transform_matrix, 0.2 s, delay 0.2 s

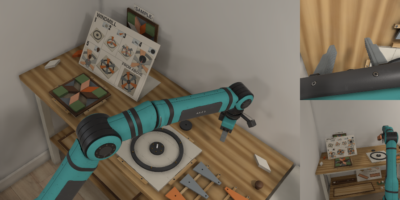R 907 -154 99, 0 0 -100, -89 -45 0, 58. Camera 74 -638 1176, 45 54 -71, 81 -59 7
matrix: 0.450 -0.893 0.002 0.907 -0.893 -0.450 0.004 -0.154 -0.002 -0.004 -1.000 0.099; gripper: 0.058

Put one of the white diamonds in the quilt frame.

matrix: 0.364 -0.931 0.001 0.971 -0.931 -0.364 -0.001 -0.279 0.001 -0.001 -1.000 0.095
